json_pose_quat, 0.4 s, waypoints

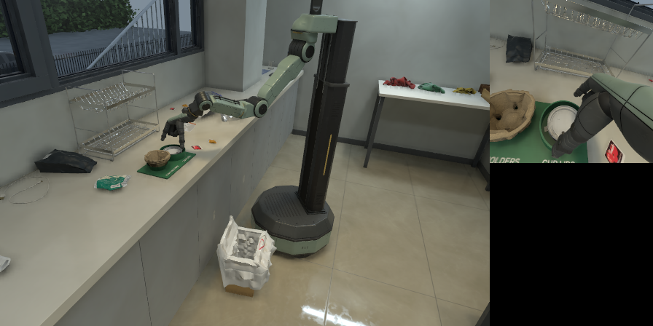R 792 290 891, 24 24 -94, 70 -71 0, 82, tips 19 -13 147, 19 125 148, 8 53 89, -14 49 79. Base. Camera 712 1739 1534, -17 -87 -47, -98 17 4
{"arm": {"position": [0.792, 0.290, 0.891], "rotation": [0.068, -0.912, -0.373, -0.160], "gripper": 0.082, "thumb": [0.019, -0.013, 0.147], "index": [0.019, 0.125, 0.148], "middle": [0.008, 0.053, 0.089], "ring": [-0.014, 0.049, 0.079]}, "base": [0.000, 0.000, 0.000]}

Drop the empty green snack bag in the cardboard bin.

{"arm": {"position": [0.748, 0.169, 0.969], "rotation": [0.047, -0.908, -0.371, -0.187], "thumb": [0.020, -0.012, 0.148], "index": [0.019, 0.126, 0.149], "middle": [0.008, 0.053, 0.088], "ring": [-0.014, 0.049, 0.078]}}
